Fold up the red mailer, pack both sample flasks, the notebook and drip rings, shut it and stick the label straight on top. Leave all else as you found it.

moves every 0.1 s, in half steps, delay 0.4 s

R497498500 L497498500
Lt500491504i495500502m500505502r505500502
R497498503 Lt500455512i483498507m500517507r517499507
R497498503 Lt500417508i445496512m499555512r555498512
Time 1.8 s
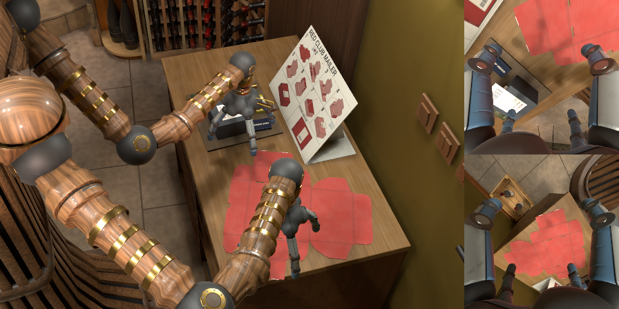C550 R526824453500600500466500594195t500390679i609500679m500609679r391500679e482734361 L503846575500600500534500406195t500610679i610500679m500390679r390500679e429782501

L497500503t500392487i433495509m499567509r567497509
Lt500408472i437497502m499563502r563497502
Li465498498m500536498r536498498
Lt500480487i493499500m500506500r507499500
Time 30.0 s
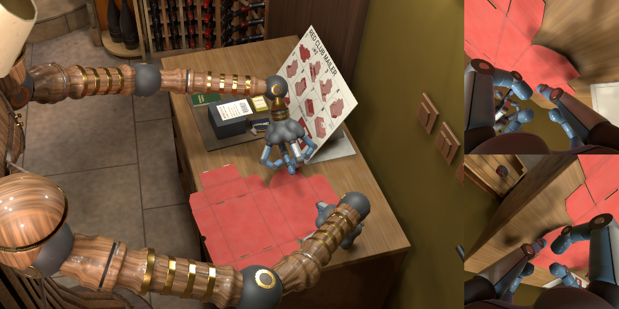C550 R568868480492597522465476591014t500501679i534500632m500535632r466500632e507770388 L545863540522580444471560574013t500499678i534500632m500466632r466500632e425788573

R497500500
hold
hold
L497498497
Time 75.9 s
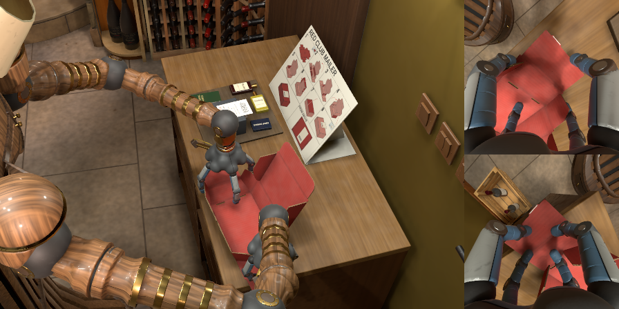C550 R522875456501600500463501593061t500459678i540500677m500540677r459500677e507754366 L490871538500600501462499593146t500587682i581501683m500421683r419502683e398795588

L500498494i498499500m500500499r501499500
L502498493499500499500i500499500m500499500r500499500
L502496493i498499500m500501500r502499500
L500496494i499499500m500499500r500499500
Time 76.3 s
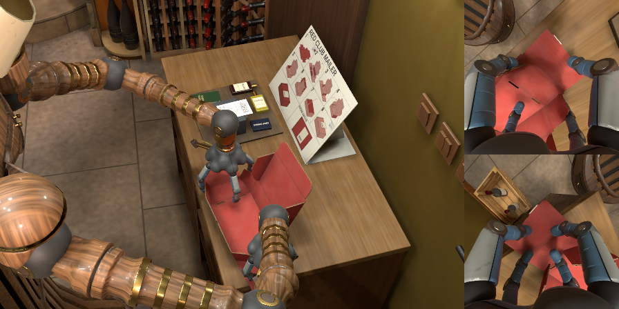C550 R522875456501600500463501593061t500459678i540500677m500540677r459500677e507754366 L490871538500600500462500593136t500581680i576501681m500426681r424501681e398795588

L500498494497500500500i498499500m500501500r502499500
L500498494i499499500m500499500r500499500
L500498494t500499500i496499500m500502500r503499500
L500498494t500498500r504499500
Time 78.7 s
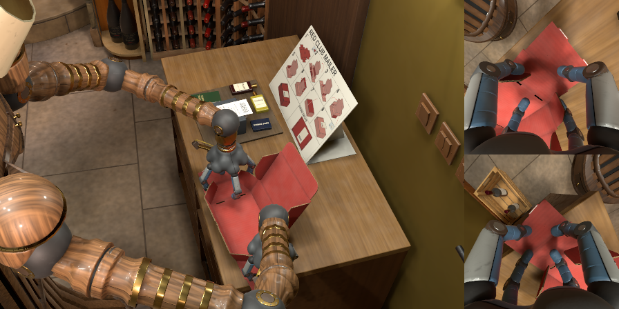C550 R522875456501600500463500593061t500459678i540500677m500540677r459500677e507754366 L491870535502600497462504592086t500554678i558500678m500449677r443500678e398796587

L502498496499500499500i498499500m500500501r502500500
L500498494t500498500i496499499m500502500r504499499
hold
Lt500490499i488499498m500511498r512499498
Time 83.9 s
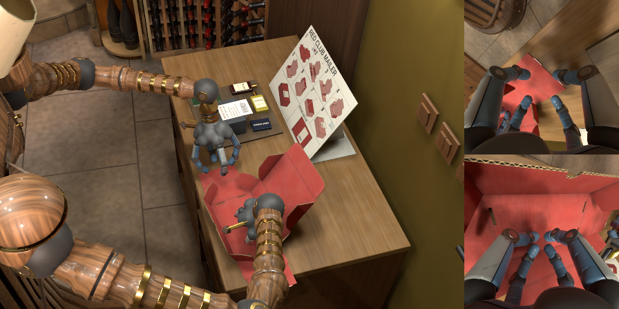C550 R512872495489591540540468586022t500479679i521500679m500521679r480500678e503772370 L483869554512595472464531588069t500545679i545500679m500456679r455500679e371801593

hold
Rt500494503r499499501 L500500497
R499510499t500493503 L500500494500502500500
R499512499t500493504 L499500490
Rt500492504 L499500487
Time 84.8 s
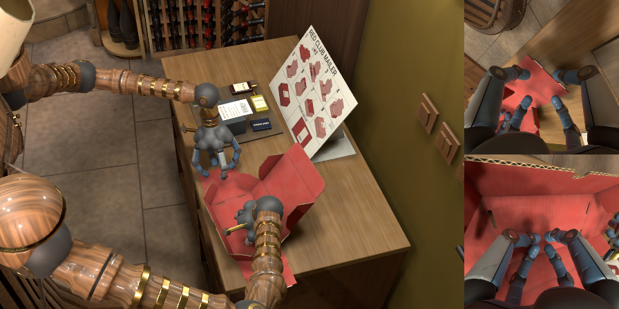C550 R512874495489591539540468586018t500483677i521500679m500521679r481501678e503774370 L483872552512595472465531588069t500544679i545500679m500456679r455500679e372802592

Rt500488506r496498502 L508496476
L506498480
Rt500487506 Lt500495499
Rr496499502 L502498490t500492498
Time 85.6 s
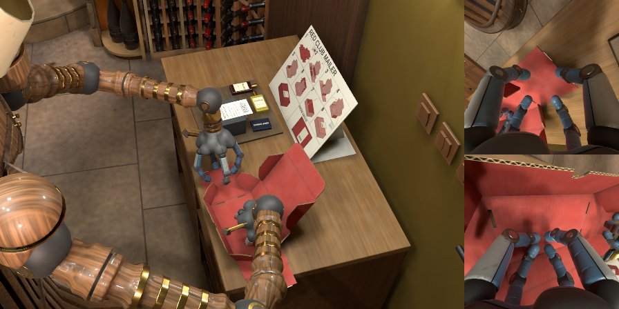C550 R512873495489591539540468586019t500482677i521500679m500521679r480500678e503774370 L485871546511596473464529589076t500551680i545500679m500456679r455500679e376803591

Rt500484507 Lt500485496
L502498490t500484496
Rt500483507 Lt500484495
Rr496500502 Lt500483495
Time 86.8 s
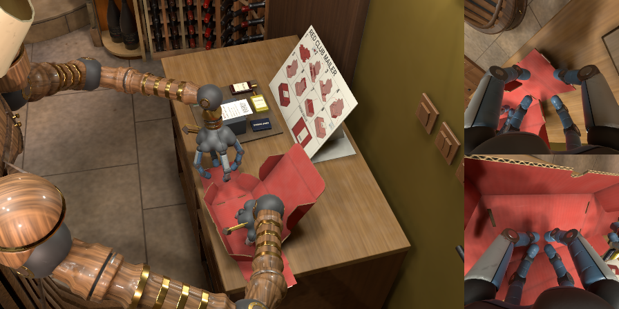C550 R512873495489591539540468586021t500480678i521500679m500521679r479499679e503773370 L485867546510596475464527589071t500546679i545500679m500456679r455500679e377800592

Rr497501501 L505492482504500502500t500490497
Lt500493498
Rr497501501 Lt500495499
L500504492t500496499
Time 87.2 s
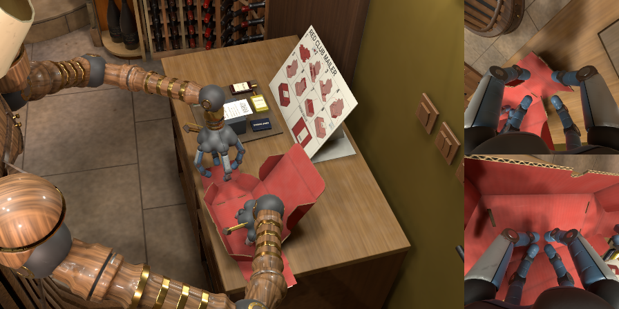C550 R512873495490591539540468586021t500480678i521500679m500521679r479499679e503774370 L485863545508598481464520591065t500540677i545500679m500456679r455500679e382798593

Lt500497499
Lt500498499
L500502489t500498499
Rt500483507 L501496480506500503500t500498499
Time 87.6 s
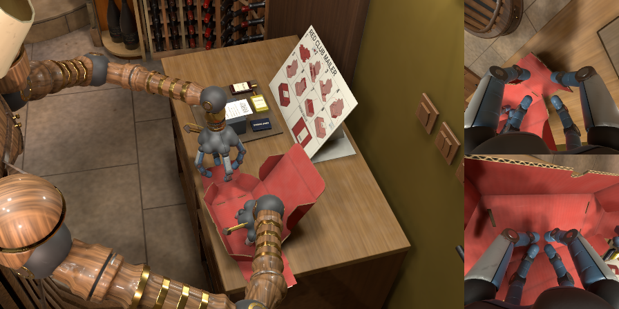C550 R512873495489591539540468586021t500481678i521500679m500521679r478500679e503774370 L486862544507598484463518591063t500539677i545500679m500456679r455500679e384796594

Rr498500501 L498492480508498503500t500498499
L490488510497498500500t500502501
L479486539485496495500t500505502
L480494538482486498500
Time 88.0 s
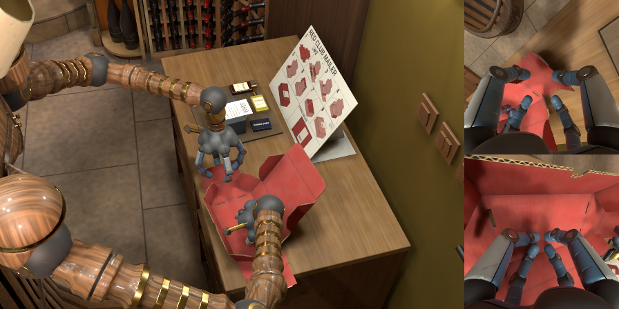C550 R512873495489591539540468586021t500481678i521500679m500521679r478500679e503774370 L486862543507599484463517591067t500542678i545500679m500456679r455500679e384797593

Rt500484506r499500500 L488504522483474502500t500503501
L494508514484470507500
L492510512486468508500t500501500e481518491
Rt500484507 L491508514487468507500e478516491
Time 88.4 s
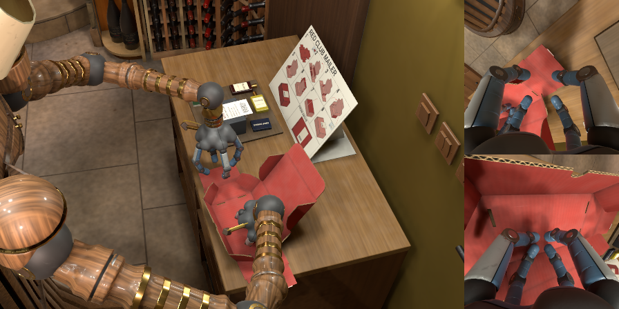C550 R512873495489591539540468586021t500481678i521500679m500521679r478500679e503774370 L483860546508598481460521589068t500543679i545500679m500456679r455500679e381797594

L490508512486470505500
Rr499499501 L491510514484470507500
L491510514484468507500
Rr500499501 L490508512487468507500
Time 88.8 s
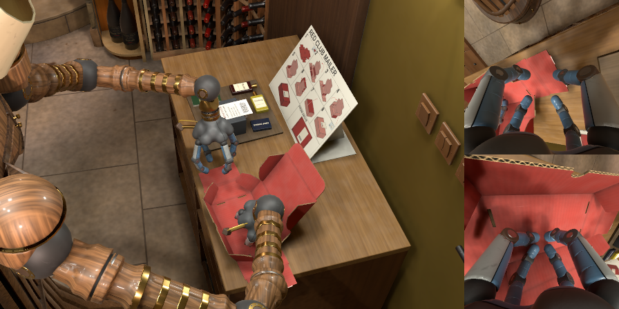C550 R512873495489591539540468586021t500481677i521500679m500521679r479501679e503774370 L482862550509595471440528574069t500545679i545500679m500456679r455500679e374801593

L491508511487470507500
L492512512486470505500
L494518508486472505500
L497528497493482504500
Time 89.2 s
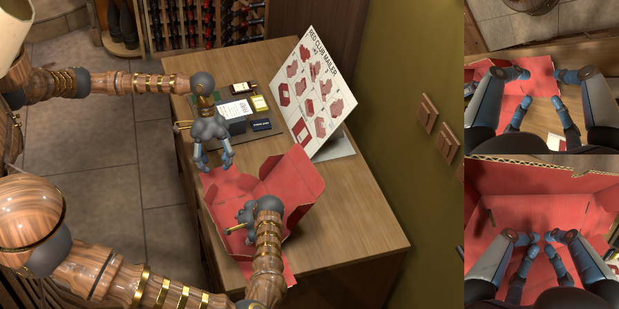C550 R512873495489591539540468586021t500480677i521500679m500521679r479500679e503774370 L480864552513592463422533554070t500545679i545500679m500456679r455500679e368807589

L503534486499494501500e503510489
Rr499499500 L506522483
Rt500484508 L508504482500500500500
L506498480
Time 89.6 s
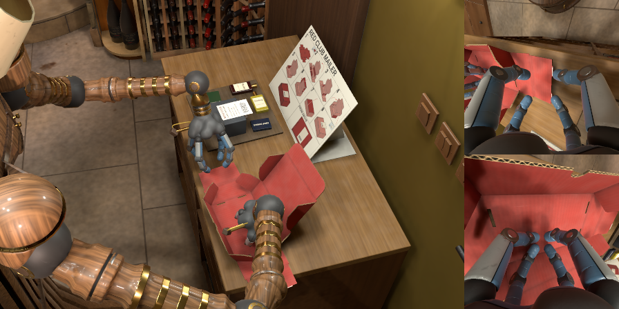C550 R512873495489591539540468586021t500480677i521500679m500521679r479500679e503774370 L479867554518588457411534532070t500545679i545500679m500456679r455500679e362812584

L508496476
Rt500484507 L508488476t500497500
L508478476t500497499i499500499m500502499r502496499
Rr501500500 L508468473t500493498i494500498m500507498r507496498
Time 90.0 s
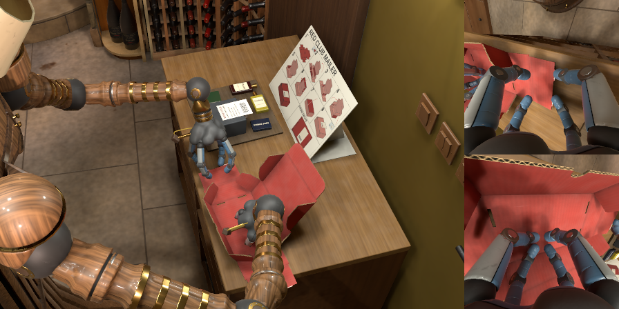C550 R512873495489591539540468586021t500481678i521500679m500521679r479500679e503773370 L480871552518588457411533531072t500547679i545500679m500456679r455502679e363814583

L508462471t500492498i492500498m500508498r508496498
L510458466t500492498i493500498m500507498r509497498
L514458462t500493498i494500498m500505498r509497497
L517458457i495500498m500505498r509498497e524492505
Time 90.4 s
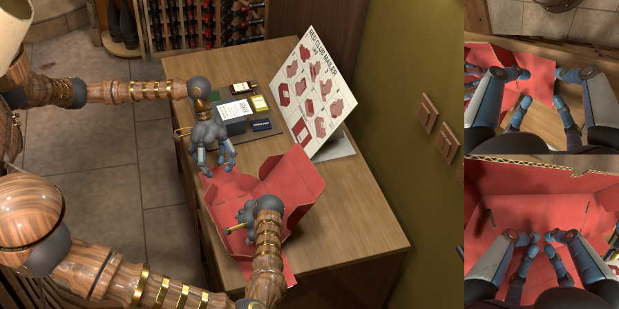C550 R512873495490592539540468586021t500481678i521500679m500521679r479500679e503773370 L481867550517589458411532531073t500549679i544500678m500456678r455504678e364813583

L519460453t500497500i497500500m500503500
L519466447t500499501i500500501m500500501r502499500
Rt500484506 L522472444t500506502i511500503m500489503r491499503
L522478441i511500503m500489503r489499504
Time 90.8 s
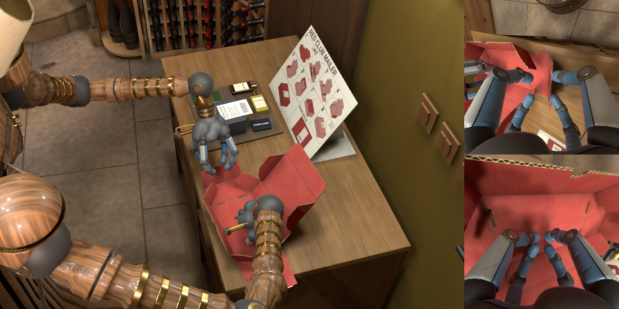C550 R512873494489591539540468586020t500481678i521500679m500521679r479500679e503773370 L483858544517589457411532531056t500540677i536500676m500465676r462501677e368812584

L523484440r489498503
L522492441r493498502e537498490
Rr499501500 L519500450r497497500
L511504471r498497501
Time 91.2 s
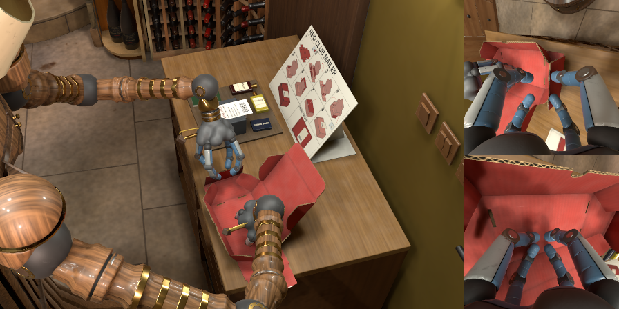C550 R512873495489591539540468586020t500481678i521500679m500521679r480500679e503773370 L488851532518589457411533531061t500542678i539500677m500461677r460502678e375810584

hold
Rt500484507r499500500 Lr498499501
hold
L497502506t500504500i504500500m500496500r493499501
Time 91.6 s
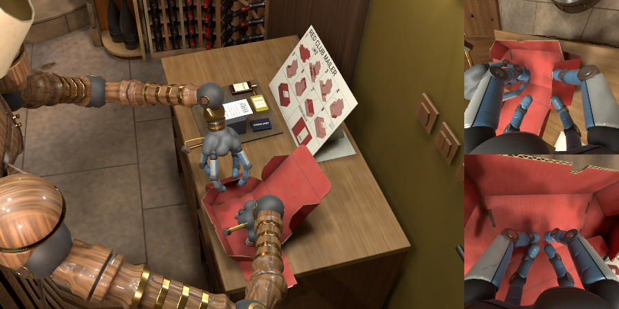C550 R512873495489591539540468586020t500481677i521500679m500521679r480500679e503773370 L492849521518589457411533531070t500545679i545500679m500456679r454500679e382810582

L489502529t500509500i510500500m500490500r486499501
L481504553t500514500i514500500m500485500r478500500
L475508564t500516500i516500500m500483500r474500499
Rt500484508 L474512566501500501500i512500500r479500499e467492517
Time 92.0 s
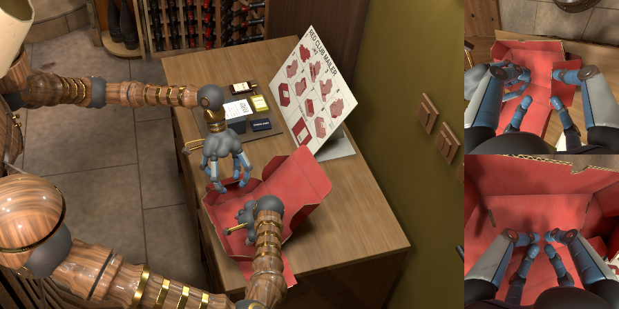C550 R512873495489591539540468586020t500481677i521500679m500521679r479500679e503774370 L492849521518588457411533531070t500545679i545500679m500456679r455499679e383811582

L478516570514500506500r491500499
L481522570524500511500t500503500r505501500
Rt500483507 L485534560524500511500t500501500r509501500
L488546546518500508500r508501501
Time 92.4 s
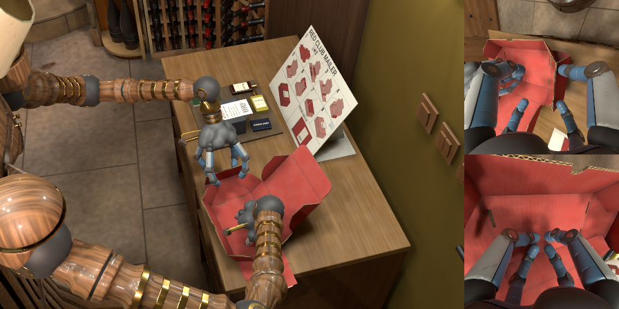C550 R512873495489591539540468586020t500481677i521500679m500521679r479500679e503774370 L488850532518588457411534531102t500561679i560500679m500440679r431499679e377811583

L492556527510500505500t500499500r505500500
L498560507e499512490
L506548486r501500500e509512489
L512530469e517510486
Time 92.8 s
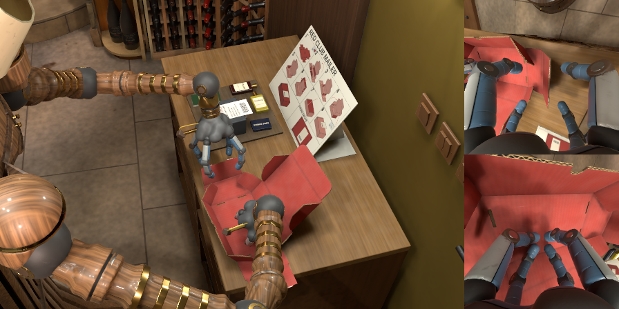C550 R512873494489591539540468586020t500481678i521500679m500521679r479500679e503773370 L484857547513595470409523535110t500565679i565500679m500436679r432500678e374806588

L516516458
L517510448
L520512446m501488502
L523512446m499486502
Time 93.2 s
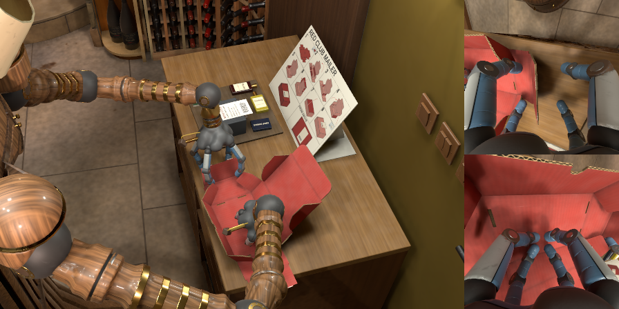C550 R512873494489591539540468586020t500481678i521500679m500521679r479500679e503773370 L484868547511595472409521535107t500565679i565500679m500438678r435500679e374808587

L521502453m500492501
L516498455
L516498455i501499500
L516498458e530498491
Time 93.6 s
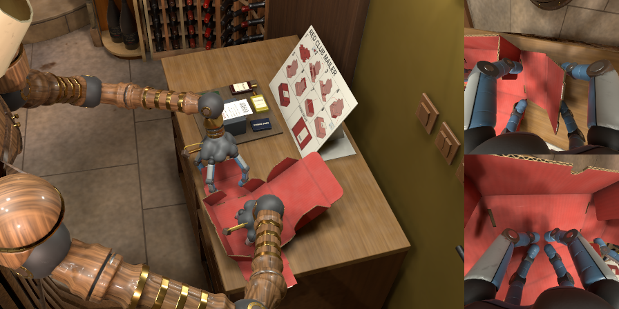C550 R512873495489591539540468586020t500481678i521500679m500521679r479500679e503773370 L488870537512595472409522535109t500565679i565501679m500436679r435500679e378811583

L509498475i501499500m501499500
Li498499500m500500499r502500500
Rt500483506 L499498499t500496500i493500499m500507499r507500499
Lt500492499i488500498m500512498r511500498
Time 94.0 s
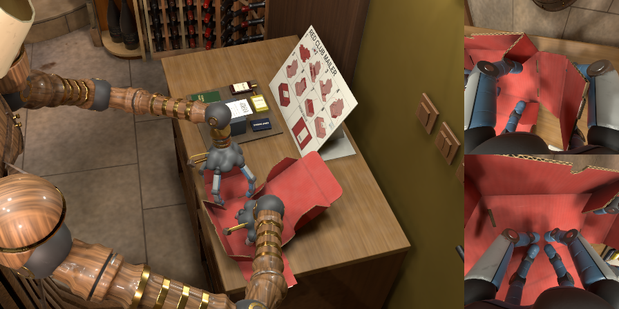C550 R512873495489591539540468586020t500481678i521500679m500521679r479500679e503773370 L493870528511596473409521536114t500565679i564500679m500431679r435500679e385811580

Lt500492499m500511499r511500499
Rt500483507 Lt500492499i492500499m500509499r508500499
Lm500504500r504500500
Lt500496500i498500501m500501500
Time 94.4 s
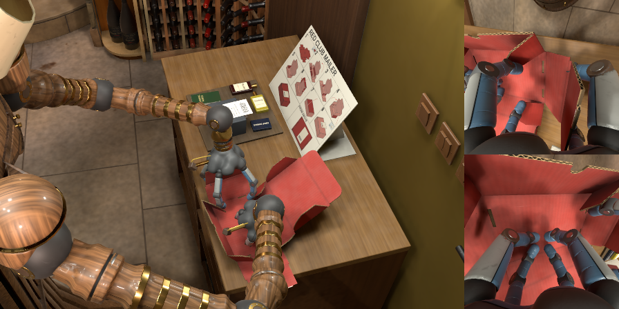C550 R512873495489591539540468586020t500481677i521500679m500521679r479500679e503774370 L493870526511596473409521536109t500564679i561500678m500435679r439500678e387811580

Rt500483508 Li500500501m500499501r500500501
Li502500501m500498501r499500501
Rr500499501 L498500507t500499501i503500501m500497501r498500501
L492498524t500500501r498500501
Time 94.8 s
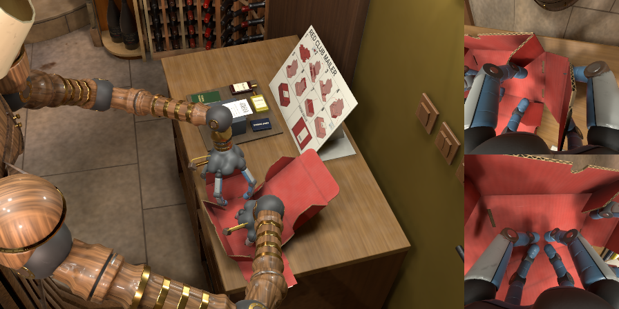C550 R512873495489591539540468586021t500480677i521500679m500521679r479500679e503774370 L493870526511595472409521536092t500557678i551500677m500445677r448500677e387811580

L487496539m500497500r498500500
L487494542i502501500r498500500
L486488541t500498500i500501500m500500501r500499500
Rr500500499 L486474538501502501500t500508499i510500500m500494500r491500500
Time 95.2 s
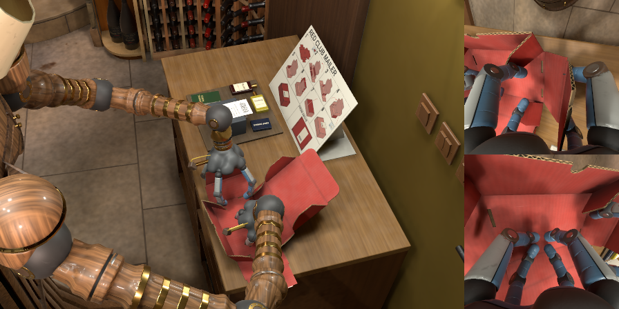C550 R512873495489591539540468586021t500481678i521500679m500521679r479500679e503774370 L493870527511595472409521536092t500556679i552499678m500444678r447500678e387811580

L486456535t500502500i504500501m500500501r497500501
L488440528t500506500i508500500m500495500r493500500e498472527
R496498498t500484508 L489428524500500500500t500504500i506500500m500496500r495500500e502468528
R496464498500500500500r499500501e507478499 L492424524r495500500e505468526
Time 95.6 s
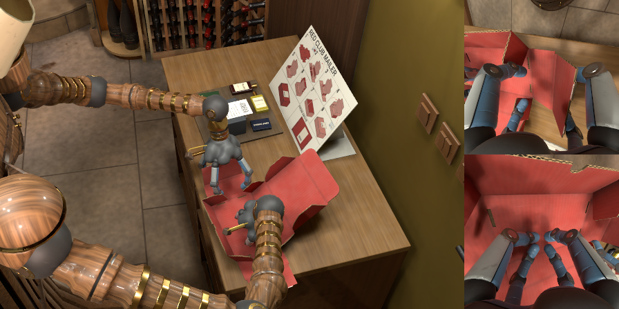C550 R512873495489591539540468586021t500480678i521500679m500521679r480500679e503774370 L490868536512595473409521536094t500556679i554500678m500442679r445500678e382810582

R496434498499500501500e513460496 L495438510t500493500i493500500m500507500r507500500e511474517
R497414500t500502499e514454495 L506464480499500499500t500488500i488500500m500512500r512500500e521488502
R496414493497498500500t500508495i504500500m500503500r497500500e513452493 L516488461t500488500i488500500m500512500r512500500e530498491
R501420483496492498500t500503494i509500500m500509500r491500500e512450492 L520494457496502498500t500488500i488500500m500512500r512500500e532502487
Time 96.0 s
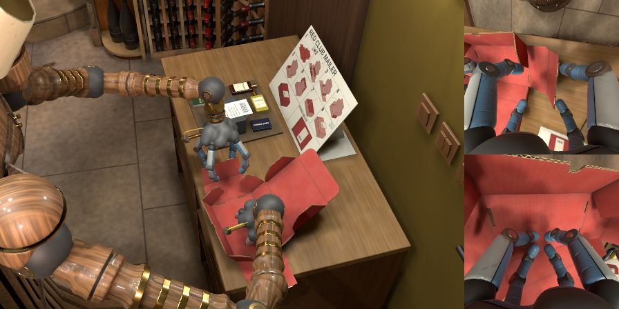C550 R512872495489591539540468586027t500474682i521500679m500521679r480500678e503773370 L488854543512596473409521536107t500563679i563500679m500437679r437500679e380805588

R508438471496484496500t500494496i514500500m500514500r486500500e508456488 L521494458t500488500i488500500m500512500r512500500e530502488
R513466455496474493500t500488498i516500500m500516500r484500500e504466480 L520494460497500497500t500488500i488500500m500512500r512500500e529502487
R515488445495468491500 L518494458t500488500i488500500m500513500r512500500e529502487
R515496440493468490500 L518494458497500497500t500488500i488500500m500513500r512500500e527502485
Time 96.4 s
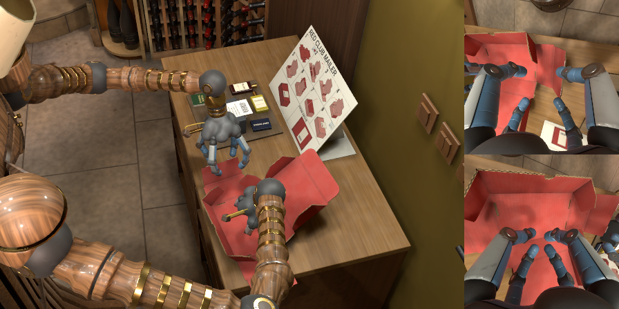C550 R512854494489592537539469587031t500472682i522500679m500522679r478500679e506763368 L490847539512595472409522536085t500552679i552500679m500447679r448500679e383802590

R515496440492468488500 L520494460497500497500t500488500i488500500m500513500r513500500e527502485
R516496441492468488500 L518492458497500497500t500488500i487500500m500513500r513500500e527502485
R515498442493468490500 L518492458497500497500t500495500i488500500m500512500r512500500e527502485
R515498442493468490500 L518494458496500496500t500495500i494500500m500507500r506500500e527502485
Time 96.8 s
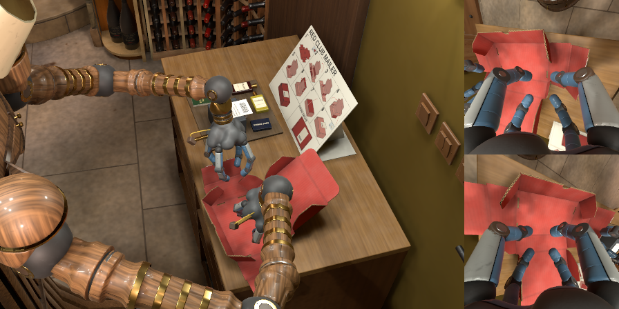C550 R515847483488594532519471594057t500461679i538500679m500538679r462500679e506754362 L495846530513594470410524536055t500536679i538500679m500462679r462500679e389802587

R515498442492468488500 L518494458t500498500i498500499m500503499r503500499
R515500442492468488500 L520492460497500497500t500494498i493500496m500507496r507500496
R512512448493470490500 L520494460497500497500t500499499i498500499m500503499r502500499
R508534459492476491500 L518498461497500497500t500496498i493500497m500508497r507500497
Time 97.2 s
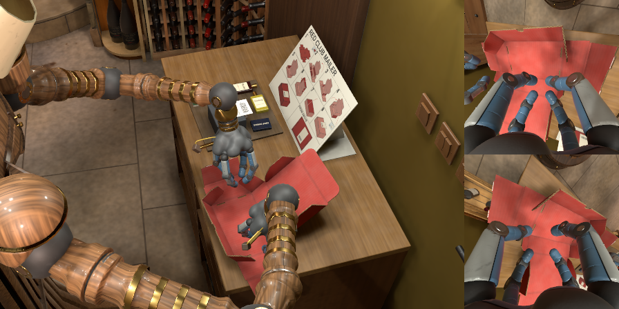C550 R519847470490596524492475596059t500460679i540500679m500539679r460500679e505748356 L500844521515594468410526535028t500524679i524500680m500476680r476500680e395802584

R505552476490484493500e506510519 L515508467497500497500t500493497i489500495m500511495r511500495
R500560494492494494500 L509522478t500490495i485500492m500515492r515500492
R497564503493500496500 L503532492t500503502i505500503m500493503r494500503
R493564507494500497500 L499538499
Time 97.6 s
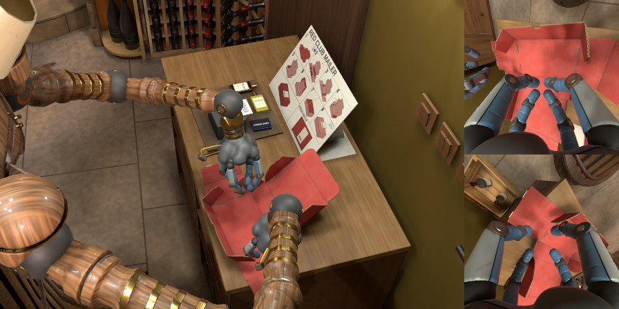C550 R523849458493598517468481593059t500460679i540500679m500539679r460500679e504745350 L505843511516593466411528535019t500520678i520500677m500482678r481500677e401803580

R494550505494500497500 L497546500
R496524501e505512520 L497560500r496500502e486520488
Re503500509 L497570500e485522487
L497572500e486524483
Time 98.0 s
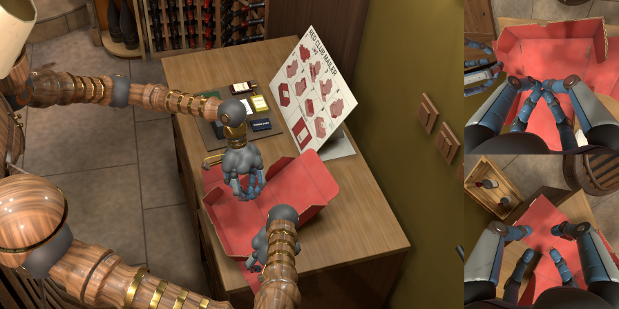C550 R523863456495599511463488592059t500460679i540500679m500539679r460500679e504749354 L507849507517592465411529535011t500517677i515501675m500486676r486500676e403805577

L497564500e491520484
L499542501e493512490
L497528500e497508491
L497522500e499506493
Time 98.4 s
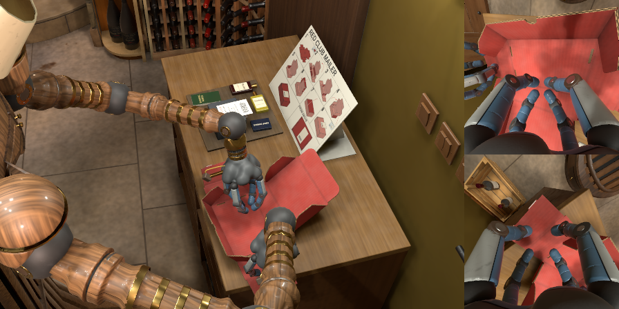C550 R523868456496599509463490592059t500460679i540500679m500539679r460500679e505753358 L507863507517592465411530535022t500521679i520500678m500480679r479500679e400809574

L497518500e500504494
hold
R499500501
L500506500499500499500t500504502
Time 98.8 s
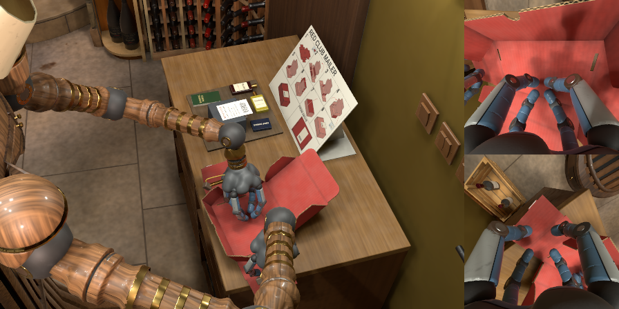C550 R523868456496599509463490592059t500460679i540500679m500539679r460500679e505753358 L507873507517592465411530535022t500521679i521500678m500480679r479500679e398813571

hold
Lt500505503
Lt500506503
Lr498501501
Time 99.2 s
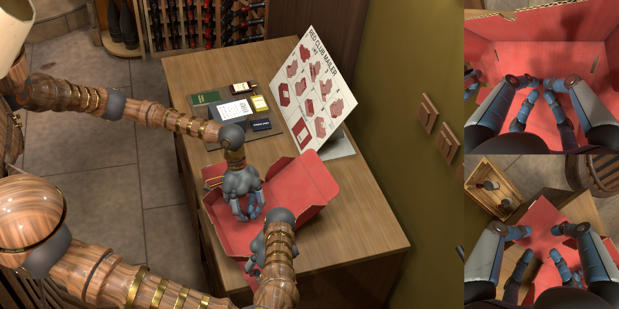C550 R523868456496599509463490592059t500460679i540500679m500539679r460500679e505753358 L507874507517592465411530535019t500518677i521500678m500480679r480499678e398813571

Lt500507504
R499496499
Lt500508504
Lt500508504r498501501
Lt500509505r498501502
R497500503t500498500i502500500m500502500r498500500
R494500520503500500500 L499508499t500510505r497501502
R487500539504500502500t500499500i501500500m500501500r499500500 L499512499
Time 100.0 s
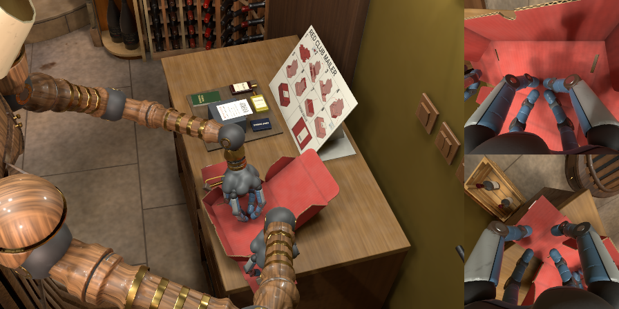C550 R523868456496599509463490592059t500460679i540500679m500539679r460500679e505753358 L507874507518592465411530534019t500518678i521500678m500480679r480500678e398813571

R486500546506500503500 L499512499500500500500r497500501
R486500546508500503500t500501500e505514526 Lt500511505
R486500541511500503500
R486498535515500505500 L499512499t500512505r496500501
R485496533517500506500 Lt500513505
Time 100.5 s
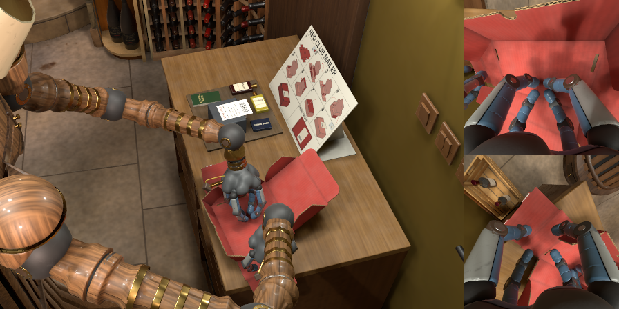C550 R521868462495599512463487592063t500459679i541500679m500541679r459500679e506754360 L507873507518592465411530534019t500518678i521500678m500480679r480500679e398813571

R485496533518500508500t500497500i502501500m500502500r498500500
R485496533520500506500t500495500i506501500m500505500r494501500
R483496535517500506500t500498500i503501500m500502500r496501500 Lt500514506
R483496535513500505500t500494500i508501500m500506500r491502500e497520508
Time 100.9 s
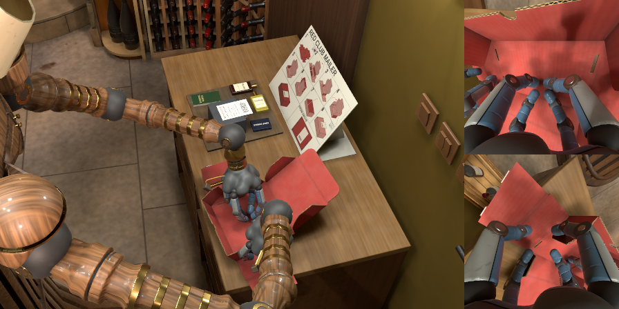C550 R518868471492598521463478590062t500459679i541499679m500541679r459499679e505758362 L507874507517592465411530534019t500518678i521500678m500480679r480500679e398813571

R486498532508500503500t500495500i509501500m500506500r491502500 Lr497500502
R491500519t500495500i509501500r491502500 Lt500515506
R497500506t500503500i500501500m500498500r500501500
R506500483499500499500t500503499i496501499m500496499r503500499 Lt500515507
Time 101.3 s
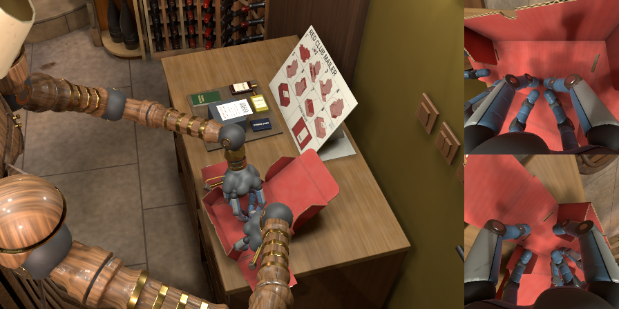C550 R515867478487594532465465587068t500456679i545499679m500544679r455499679e503765360 L507874507517592465411530534020t500519678i521500678m500480679r479500678e398813571

R514500462496500498500t500506498i490500498m500490497r510500498 Lt500515507
R519500453496500498500t500509497i485500496m500485495r515499496 Lr496499502
R519500450t500511496i484500495m500484494r517500495e493488469
R523498440t500509497i487500496m500487496r513500496e487488457
